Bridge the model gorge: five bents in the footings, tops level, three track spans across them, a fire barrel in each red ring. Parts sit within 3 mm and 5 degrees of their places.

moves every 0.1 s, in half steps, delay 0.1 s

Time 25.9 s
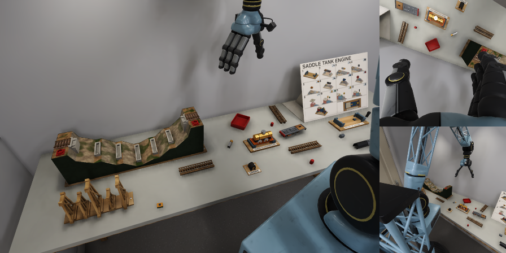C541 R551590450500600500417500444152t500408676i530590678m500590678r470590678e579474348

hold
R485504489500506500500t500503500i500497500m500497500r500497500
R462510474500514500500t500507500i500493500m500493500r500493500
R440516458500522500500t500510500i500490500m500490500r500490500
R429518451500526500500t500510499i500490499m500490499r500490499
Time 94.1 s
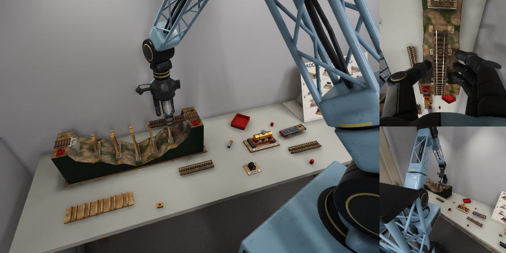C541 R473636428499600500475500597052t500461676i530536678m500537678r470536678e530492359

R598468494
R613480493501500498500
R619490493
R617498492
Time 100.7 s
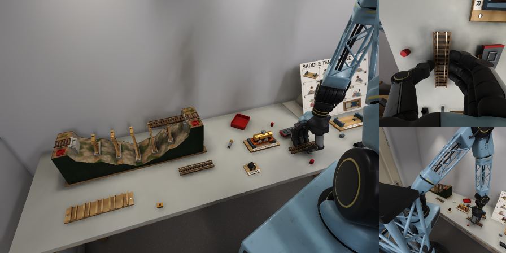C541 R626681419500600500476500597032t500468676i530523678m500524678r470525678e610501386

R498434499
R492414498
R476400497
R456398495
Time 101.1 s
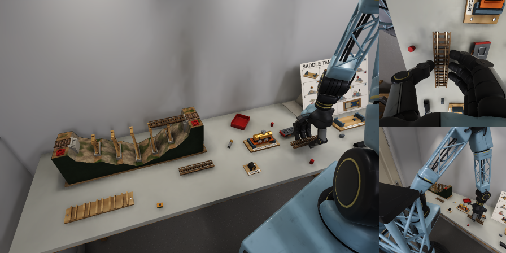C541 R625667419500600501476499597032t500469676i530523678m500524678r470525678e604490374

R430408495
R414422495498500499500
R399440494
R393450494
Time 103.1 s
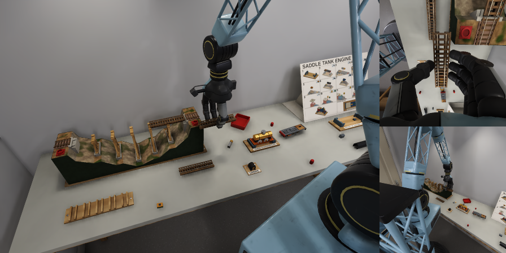C541 R515633413501600501476500597032t500469676i530523678m500524678r470525678e552477347

R381494493
R381496493
R382496495
R382496495
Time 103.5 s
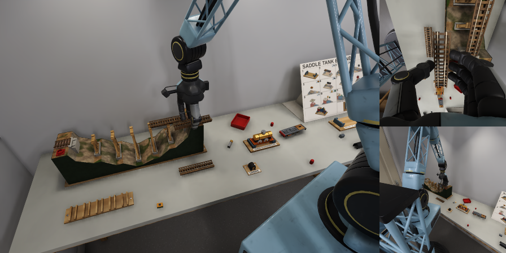C541 R491632412501600501476500597032t500469676i530523678m500524678r470525677e541482348

R382498495
R381498493
R381498493
R381500493
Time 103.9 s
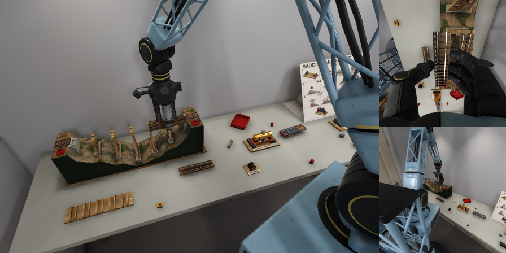C541 R467631411501600501476500597032t500469676i530523678m500524678r470525677e529488349

R381500493
R381502493
R380502495
R382502495
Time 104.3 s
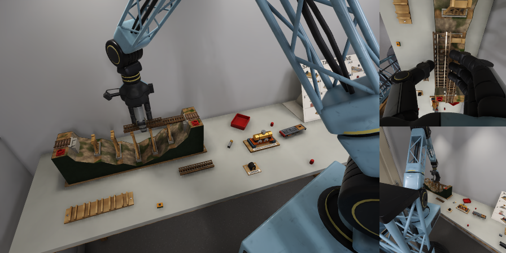C541 R443631410501600501476500597032t500469676i530523678m500524678r470525677e515497351

R382502495
R381504493
R379506492
R378506494499502502500
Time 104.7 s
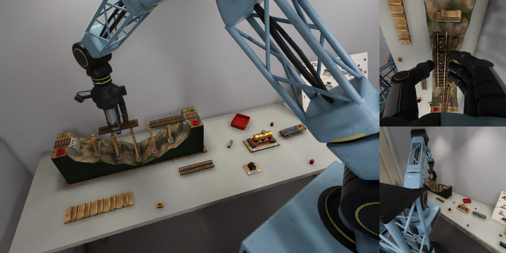C541 R419632408501600501476500597032t500469676i530523678m500524678r470525677e501510352

R390506496
R411508498
R448510499
R481510500
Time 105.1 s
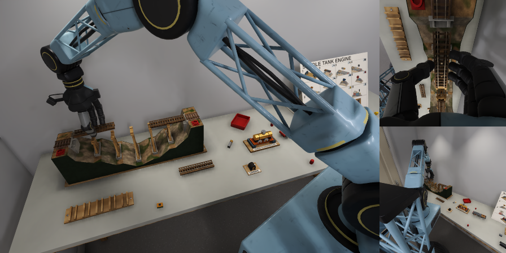C541 R398634407501600500477500597032t500469676i530523678m500524678r470525677e491524353

hold
hold
hold
hold
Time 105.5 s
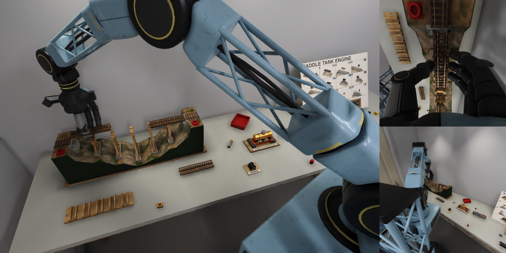C541 R397635407500600500477500597032t500469676i530523678m500524678r470525677e490524353

R502510494500498500500
R501520490
R501528490500498500500
R499528496
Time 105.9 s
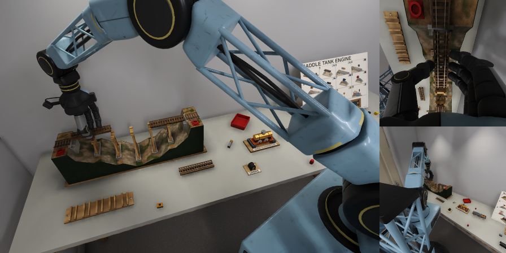C541 R397637406500600500476500597032t500469676i530523678m500524678r470525677e490524353

R500524500
R498516499
R498506499
hold
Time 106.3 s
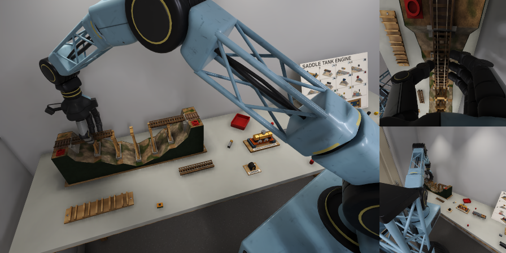C541 R397641406500600500475500597032t500469676i530523678m500524678r470525677e489526353

R500504500
hold
Rt500507498i500495498r500497500
hold
Rt500504499i500498499m500498499r500498500
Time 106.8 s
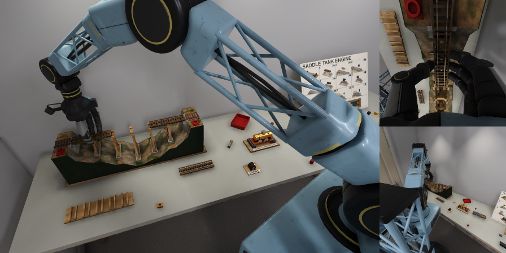C541 R396641406500600500475500597032t500468676i530522678m500524678r470525677e489526353

Rt500500501i500500501m500500501r500500499
Rt500499500i500501500m500501500
Ri500501500m500501500r500501500
Rt500499500i500501500m500501500r500501500
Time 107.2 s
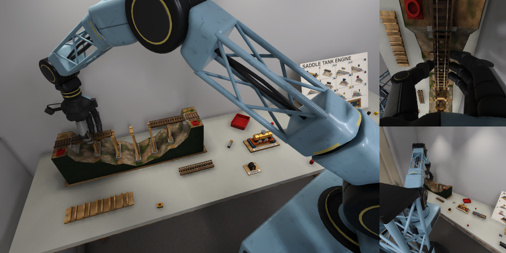C541 R396641406500600500475500597035t500467676i530524678m500525678r470525677e489526353

Rt500499500i500502500m500502500r500502500
Rt500495500i500505500m500506500r500506500
Rt500491500i500511500m500512500r500509501
Rt500491500i500511500r500508501
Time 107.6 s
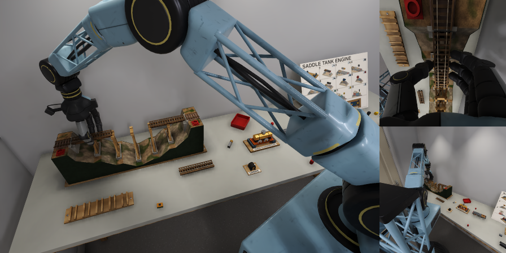C541 R396642406500600500475500597045t500463676i530529678m500531678r470531677e489526353

Rt500496500m500506500
Rt500501500r500503500
hold
hold
hold
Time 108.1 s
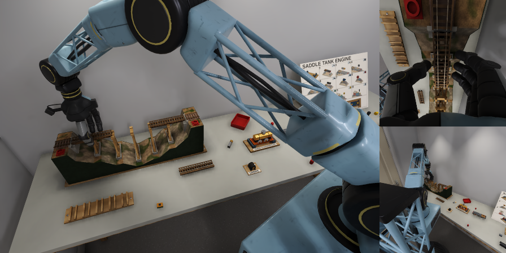C541 R396642406500600500475500597053t500460676i530537678m500537678r470536678e489526353

R500482500t500497500i500504500m500504500r500504500
R506466500t500493500i500507500m500507500r500508500
R535462494t500490500i500510500m500510500r500511500
R572472489t500489500i500511500m500511500r500512500
R603476485t500488500i500512500m500512500r500512500
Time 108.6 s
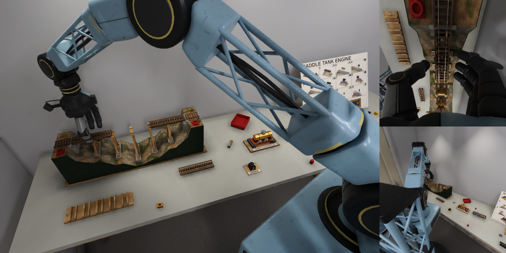C541 R401637405500600501475499597068t500454676i530544678m500545678r470545678e494518352

R616474483500498500500t500489500i500511500m500510500r500510500
R618476484
R616478483
R614482483
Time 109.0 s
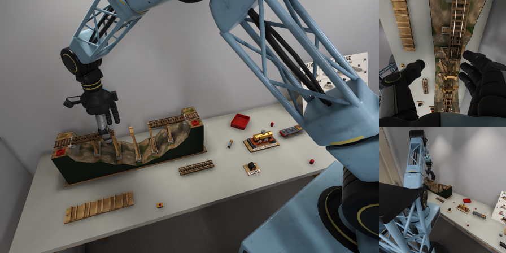C541 R423632402499600501475499597089t500443676i530556678m500555678r470556678e509500348

R614486483
R613490485
R613492485
R613496485
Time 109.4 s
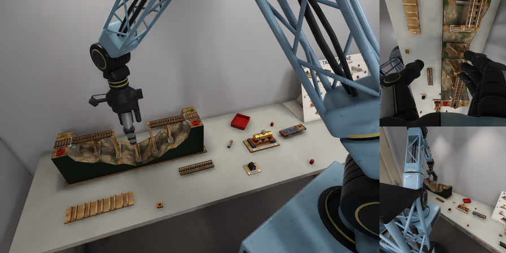C541 R446629398499600501475499597091t500442676i530557678m500556678r470556678e523488343

R614498483
R613504485
R613508485
R613516485
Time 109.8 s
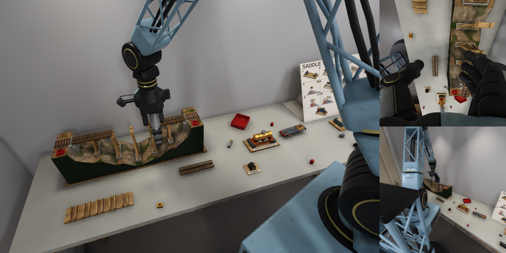C541 R469629395499600501475499597091t500442676i530557678m500556678r470556678e536480340

R612522484
R605536484
R596552486
R576572490
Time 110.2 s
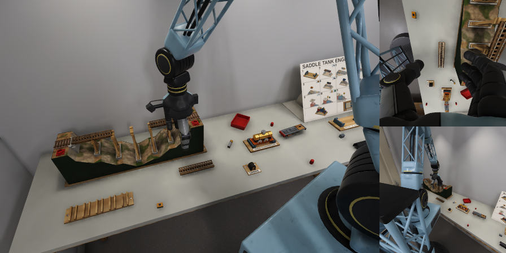C541 R491635392499600501475499597091t500442676i530557678m500556678r470556678e544477339

R552586493
R526588496
R511578499500498500500
R502558499
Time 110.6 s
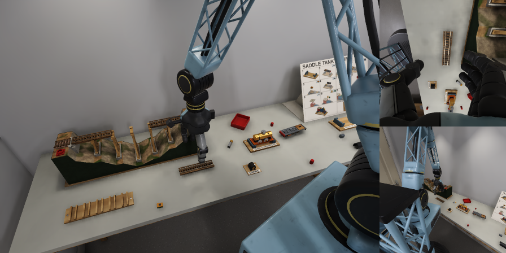C541 R501652390500600500475500597091t500442676i530557678m500556678r470556678e538483348

R500540500
R500520500
hold
hold
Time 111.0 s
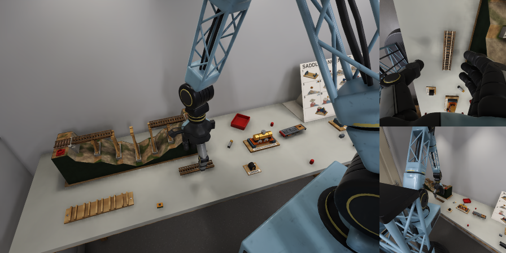C541 R501659390500600500474500597091t500442676i530557678m500556678r470556678e535486352

hold
hold
R498516499
R498538499500502500500
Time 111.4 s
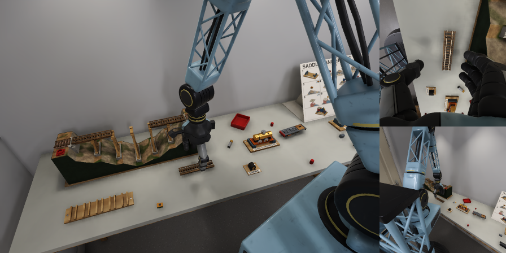C541 R501660390500600500474500597091t500442676i530557678m500556678r470556678e534486352

R498564499
R500578500
R501578498
R501570498
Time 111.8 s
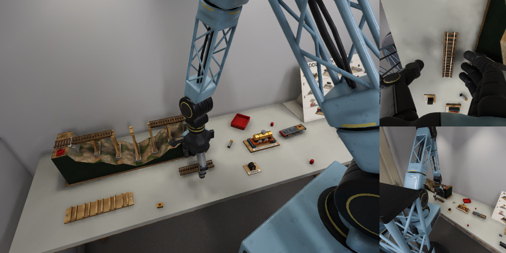C541 R501674390500600500475500597091t500442676i530557678m500556678r470556678e526496361

R500550500
R500530500
R500512500
R500504500
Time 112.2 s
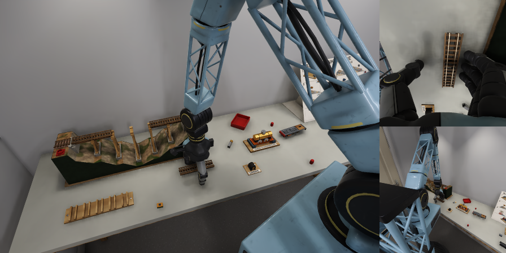C541 R501681390500600501475499597091t500442676i530557678m500556678r470556678e522501365

hold
Rm500501500
hold
Rt500503500i500497500m500497500r500496500
Rt500504500i500495500m500495500r500495500
Rt500504500m500495500r500495500
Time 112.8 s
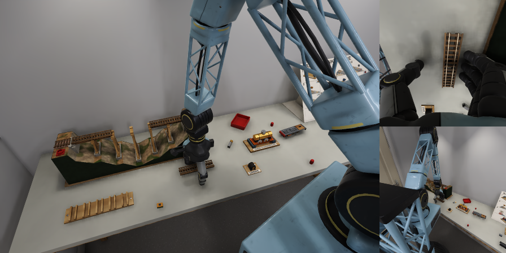C541 R501681391500600501475499597089t500442676i530556678m500555678r470555678e522501365

Rt500504500i500495500m500495500r500495500
Rt500504500i500495500m500495500r500495500
Rt500504500i500495500m500495500r500495500
Rt500504500i500495500m500495500r500495500
Rt500505500i500495500m500495500r500495500
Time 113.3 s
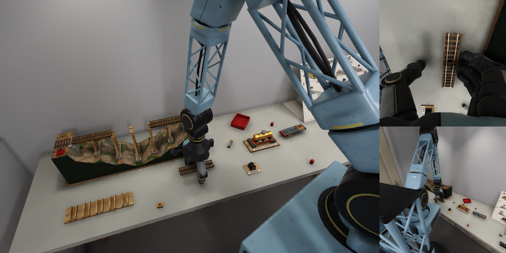C541 R501681391500600501475499597079t500447676i530551678m500549678r470550678e522501365

Ri500495500m500495500r500495500
Rt500505500i500495500m500495500r500495500
Rt500505500i500495500m500495500r500495500
Rt500505500i500495500m500495500r500495500
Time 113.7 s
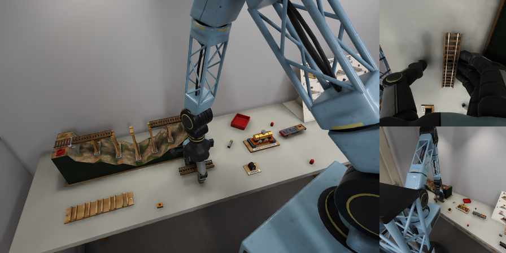C541 R501681391500600501475499597072t500450676i530546678m500545678r470546678e522501365

Rt500505500i500495500m500495500r500495500
Rt500505500i500495500m500495500r500495500
Rt500505500i500495500m500495500r500495500
Rt500505500i500495500m500495500r500495500
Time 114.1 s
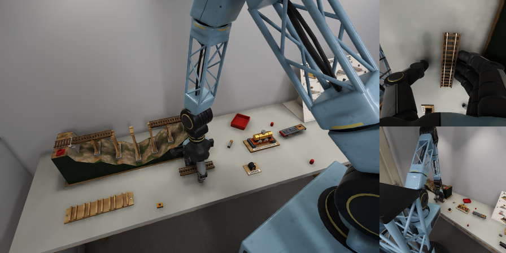C541 R501681390500600501475499597064t500454676i530542678m500541678r470541678e522501365

Rt500505500i500495500m500495500r500495500
Rt500505500i500495500m500495500r500495500
Rt500505500i500495500m500495500r500495500
Rt500506499i500495500m500495500r500495500
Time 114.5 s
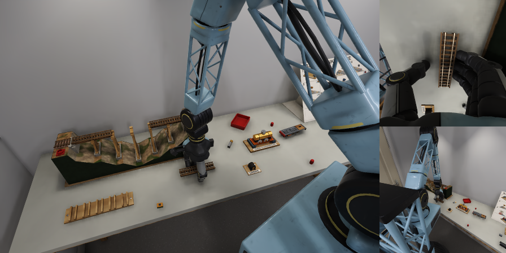C541 R501681390500600501475499597056t500458676i530537678m500537678r470536678e522501365

Ri500495500m500495500r500495500
Rt500506500i500495500m500495500r500495500
Rt500505500i500495500m500495500
Rt500505500i500495500m500495500r500496500
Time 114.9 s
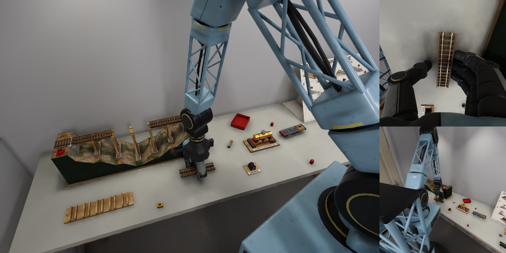C541 R501681391500600501475499597045t500463676i530532678m500532678r470531678e522501365

Rt500505500i500495500m500495500r500496500
Rt500505500i500495500m500495500r500496500
Rt500505500i500495500m500495500r500496500
Rt500505500i500495500m500495500r500496500
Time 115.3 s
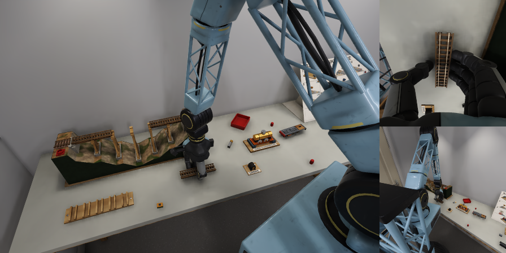C541 R501681390500600500475500597036t500467676i530527678m500526678r470527678e522501365

Rt500505500i500495500m500495500r500496500
Rt500501500i500495500m500500501r500496500
Rt500503499i500499500m500499500r500500499
Rt500506498i500499499m500498499r500499499
Rt500509497i500498499m500497499r500498499
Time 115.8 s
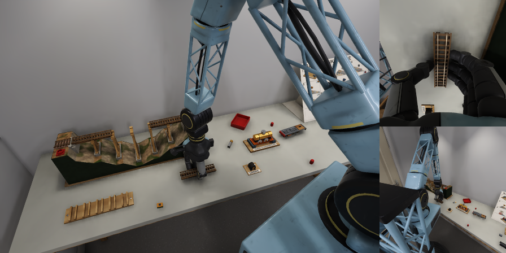C541 R501681390500600500475500597033t500467676i530524678m500524678r470524678e523501365

Rt500509498i500497499
Rr500497499
hold
Rr500496499
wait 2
R502484501
R502460501
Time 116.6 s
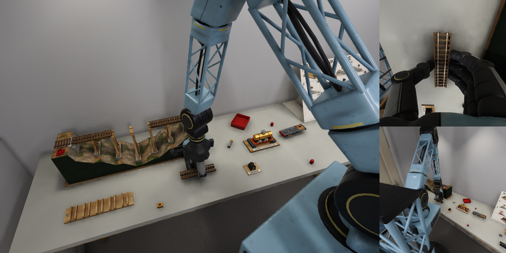C541 R501681390500600500475500597032t500469676i530524678m500524678r470524677e523500365

R500430500
R501410498
R498392501
R495384503
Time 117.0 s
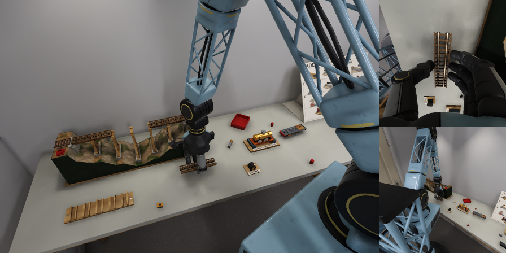C541 R501667390500600501475499597032t500469676i530524678m500524678r470524678e532489354

R490380505
R483382507
R471386512
R457392516
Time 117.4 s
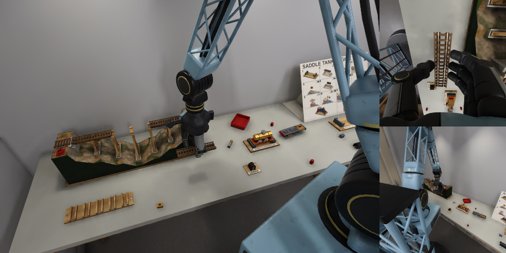C541 R498643391499600501475499597032t500469676i530524678m500524678r470524678e544477340

R436406524
R417422531
R403446537
R393466541
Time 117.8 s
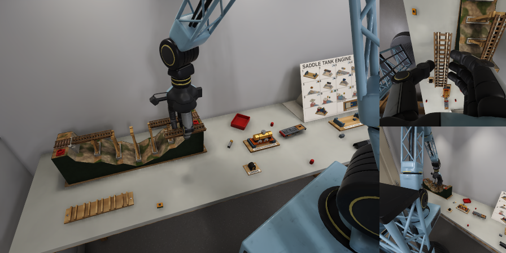C541 R485624396500600500475499597032t500469676i530524678m500524678r470524678e544476337

R388486543
R387500543
R387514543
R389524541
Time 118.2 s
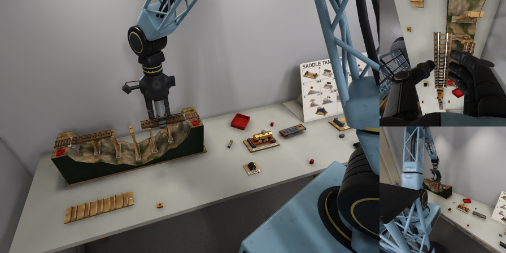C541 R463622405500600500475500597032t500469676i530524678m500524678r470524678e530485344

R391532542e428564551
R393538541e428568549
R405538538
R424536529
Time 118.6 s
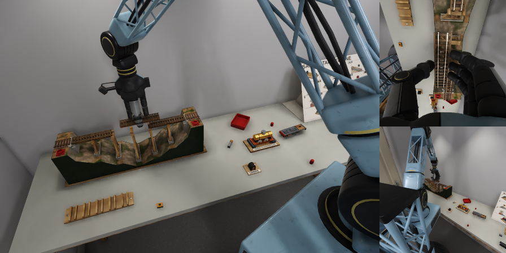C541 R441628413501600500475501597032t500469676i530524678m500524678r470524678e516498353

R455530516
R486524506
R501514502i500496498m500495498
hold
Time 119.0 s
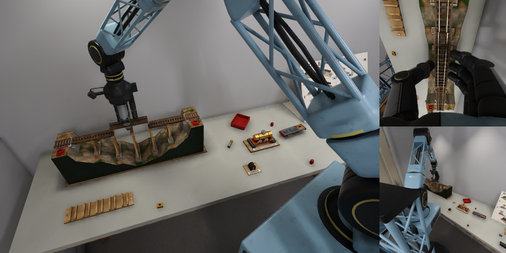C541 R433634416500600500475500597032t500469676i530524678m500524678r470524678e511503356

hold
hold
R502508501500498500500
R502518501
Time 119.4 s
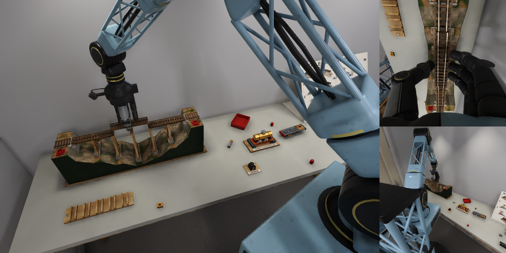C541 R433634416500600500475500597032t500469676i530524677m500524678r470524678e511503356

R502528501
R501530498
R501524498
R500518500
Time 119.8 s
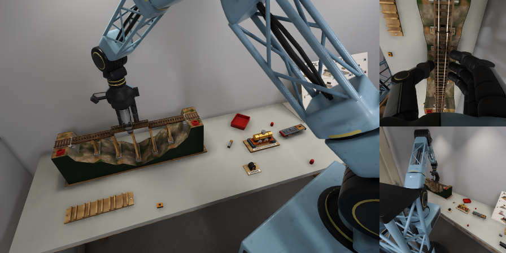C541 R433640416500600500474500596032t500469676i530524677m500524678r470524678e509506357

hold
hold
hold
Rt500504499i500498500m500498500r500498500
